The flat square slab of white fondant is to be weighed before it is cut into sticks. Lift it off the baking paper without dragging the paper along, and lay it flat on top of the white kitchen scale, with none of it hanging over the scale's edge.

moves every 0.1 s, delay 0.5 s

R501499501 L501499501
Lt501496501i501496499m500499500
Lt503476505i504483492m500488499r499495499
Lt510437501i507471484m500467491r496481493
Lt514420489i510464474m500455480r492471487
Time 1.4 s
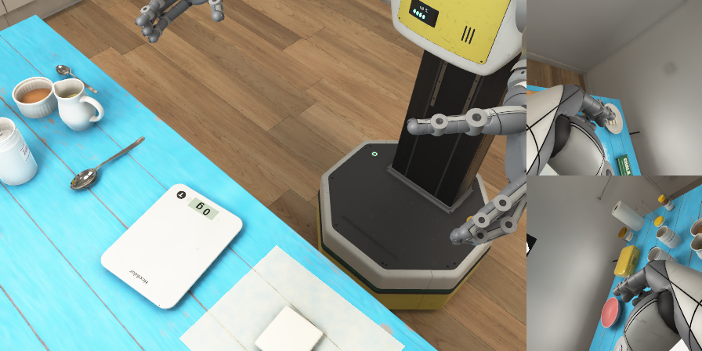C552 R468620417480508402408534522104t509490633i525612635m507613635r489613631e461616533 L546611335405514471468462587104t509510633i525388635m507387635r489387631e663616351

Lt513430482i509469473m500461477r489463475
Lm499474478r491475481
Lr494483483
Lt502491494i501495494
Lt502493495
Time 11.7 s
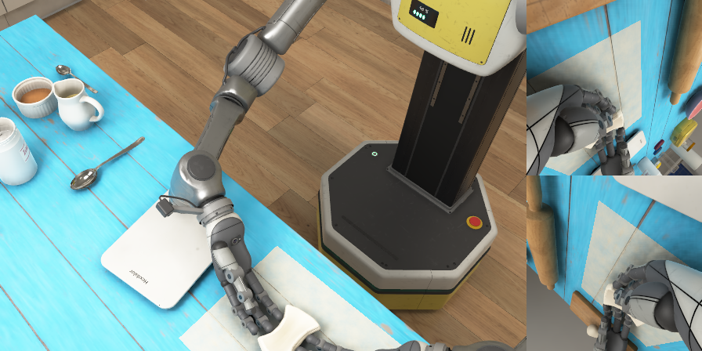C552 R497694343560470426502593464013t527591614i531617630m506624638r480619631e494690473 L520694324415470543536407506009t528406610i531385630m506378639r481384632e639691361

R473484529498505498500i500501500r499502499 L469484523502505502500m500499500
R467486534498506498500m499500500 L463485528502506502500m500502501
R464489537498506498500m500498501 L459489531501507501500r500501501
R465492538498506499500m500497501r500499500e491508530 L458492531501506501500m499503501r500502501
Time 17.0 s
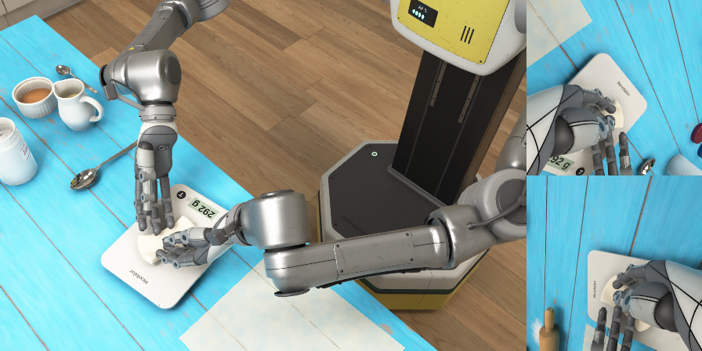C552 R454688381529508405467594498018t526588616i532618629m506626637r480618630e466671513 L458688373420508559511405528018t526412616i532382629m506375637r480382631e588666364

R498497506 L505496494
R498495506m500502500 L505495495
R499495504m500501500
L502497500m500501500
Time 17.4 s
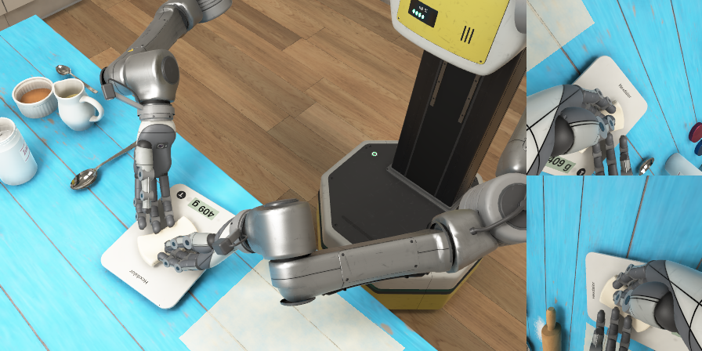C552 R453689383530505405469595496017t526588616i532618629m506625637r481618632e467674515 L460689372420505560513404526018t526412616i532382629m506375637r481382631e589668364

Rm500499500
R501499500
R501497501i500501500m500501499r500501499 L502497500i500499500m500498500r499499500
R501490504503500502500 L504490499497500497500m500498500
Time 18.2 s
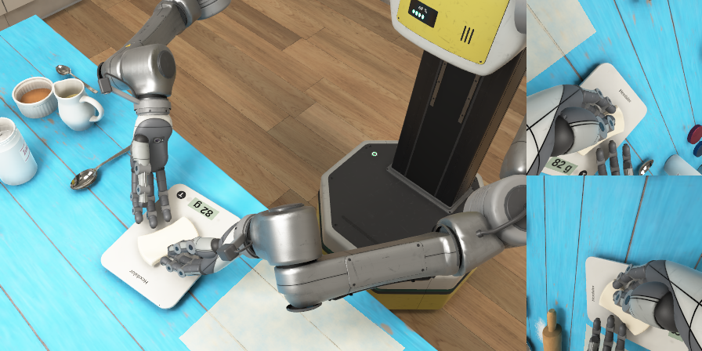C552 R451688386530505405469595496018t526588616i532619629m506626637r480619631e466673517 L461688369420505560513404526018t526412616i532382629m506374637r481382631e591668363

R518461526505497502500i501503499m500503499r500503499 L528462509496503497500i501496498m500495498
R521462527504496501500i501506498m500507497r499506497 L530463512497503498500i501495497m500494497r499494497
R522466525503496501500i500503499m500504499r499503498 L530467513498503498500
R519475520i501505498m500505497r499505498 L524475512i500496498m500496498r499496498
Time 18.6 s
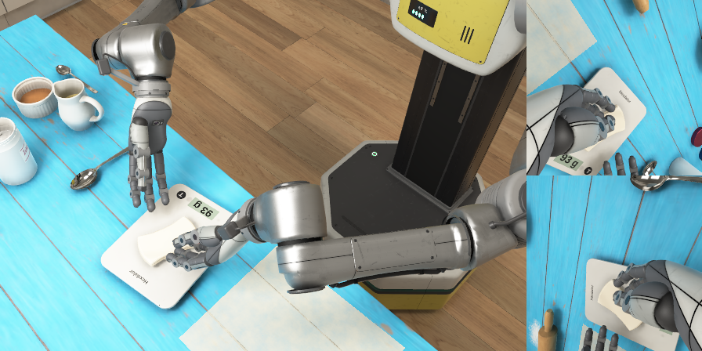C552 R452680390530515406465593503022t526588616i532622628m506631635r480622629e464667519 L465680369421515559508406534022t526412616i532378628m506370636r479378630e592660359

R514483514501498501500 L517483509499502499500r500498499
R508492507r500502499 L509492505
Rm500501500
hold
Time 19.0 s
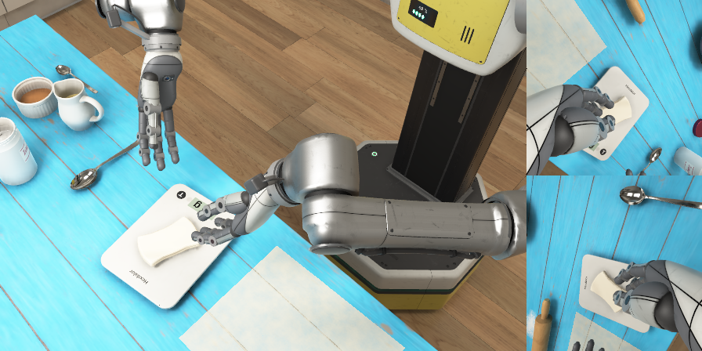C552 R459665401533522408462592508027t526588616i533627626m506636633r479628627e460656526 L477665373423521560505408539028t526412616i533372625m506363633r479372627e600650353

hold
L502499501
hold
R501499501
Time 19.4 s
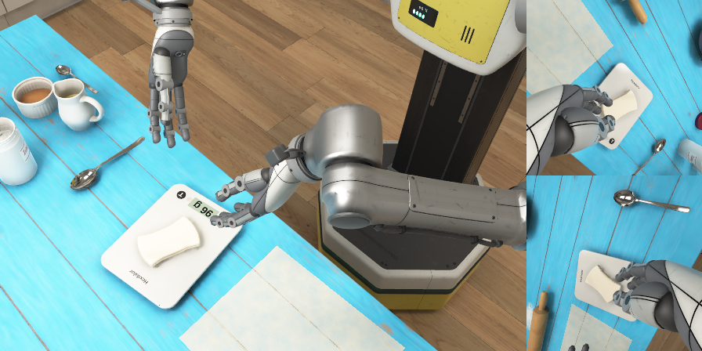C552 R464659406535523409461591509031t526588616i534631624m506640631r478631625e460651531 L482659376425523561504408540031t526412616i533370624m506361631r479369626e605645351

hold
hold
hold
hold
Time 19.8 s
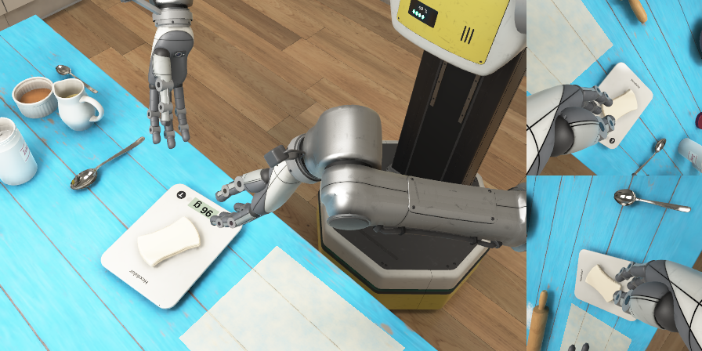C552 R464659406535523409461592508031t526588616i534631624m506640631r479631625e460651531 L482659376425523562504408540031t526412616i533370624m506361631r479369626e605646351

hold
hold
hold
hold
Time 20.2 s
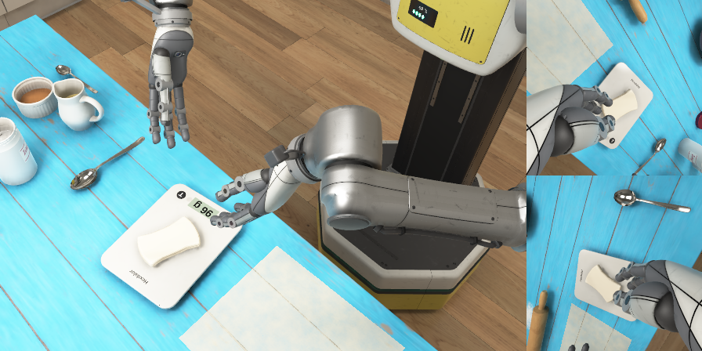C552 R464659406535523409461592508031t526588616i534631624m506640631r479631625e460651531 L482659376425523562504408540031t526412616i533370624m506361631r479369626e605646351

hold
hold
hold
hold
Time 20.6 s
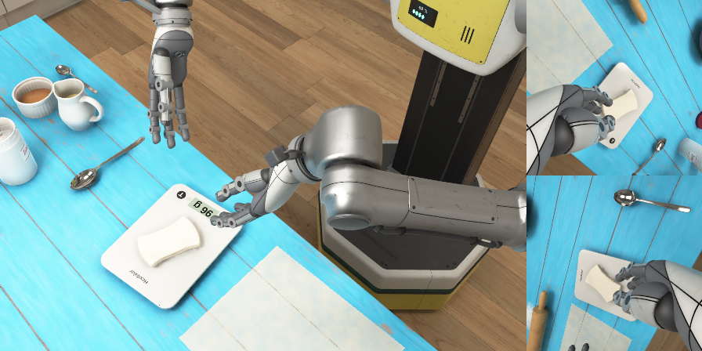C552 R464659406535523409461592508031t526588616i534631624m506640631r479631625e460651531 L482659376425523562504408540031t526412616i533370624m506361631r479369626e605646351

done
